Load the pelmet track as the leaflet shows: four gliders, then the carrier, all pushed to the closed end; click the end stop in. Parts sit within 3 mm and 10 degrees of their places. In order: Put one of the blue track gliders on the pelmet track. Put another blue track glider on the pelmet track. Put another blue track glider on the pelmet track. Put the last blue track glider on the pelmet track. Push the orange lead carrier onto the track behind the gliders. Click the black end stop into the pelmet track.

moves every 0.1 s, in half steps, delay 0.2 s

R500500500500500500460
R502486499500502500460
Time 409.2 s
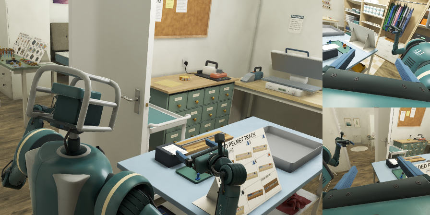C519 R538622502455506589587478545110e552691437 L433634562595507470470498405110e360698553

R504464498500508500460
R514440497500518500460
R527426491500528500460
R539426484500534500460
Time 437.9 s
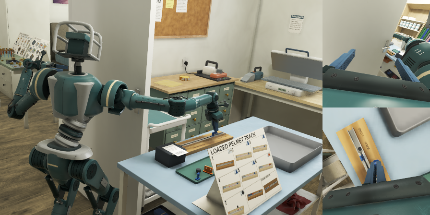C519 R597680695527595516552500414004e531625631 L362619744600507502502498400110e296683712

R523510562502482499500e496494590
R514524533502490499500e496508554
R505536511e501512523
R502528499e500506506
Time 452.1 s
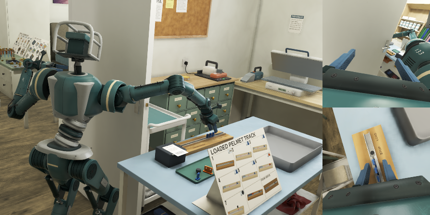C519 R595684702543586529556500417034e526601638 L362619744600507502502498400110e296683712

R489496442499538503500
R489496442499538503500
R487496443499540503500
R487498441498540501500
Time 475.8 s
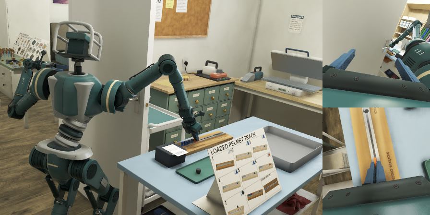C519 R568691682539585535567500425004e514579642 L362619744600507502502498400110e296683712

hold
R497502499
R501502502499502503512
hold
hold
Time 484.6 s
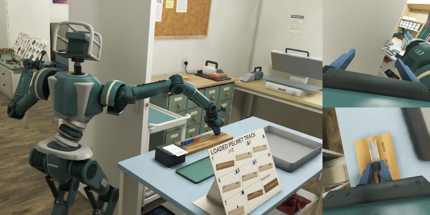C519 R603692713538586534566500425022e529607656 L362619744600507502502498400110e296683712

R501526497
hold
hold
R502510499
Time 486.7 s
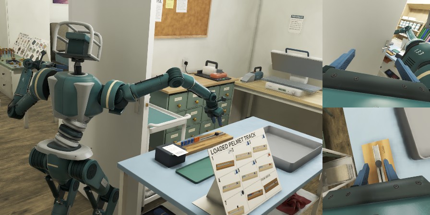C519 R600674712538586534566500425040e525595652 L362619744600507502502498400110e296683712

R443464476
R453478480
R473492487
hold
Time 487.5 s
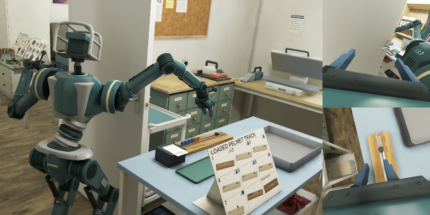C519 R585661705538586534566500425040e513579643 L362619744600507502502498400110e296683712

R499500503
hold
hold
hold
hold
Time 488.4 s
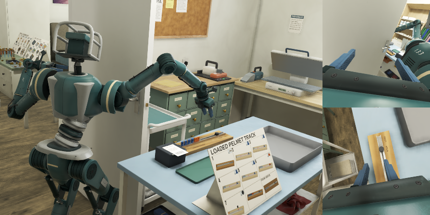C519 R584661705538586534566500425040e513579643 L362619744600507502502498400110e296683712

hold
hold
hold
hold
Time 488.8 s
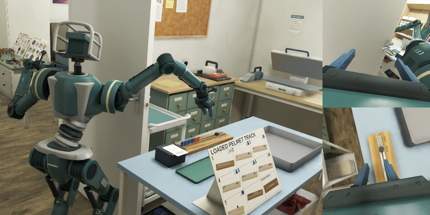C519 R584661705538586534566500425040e513579643 L362619744600507502502498400110e296683712

done
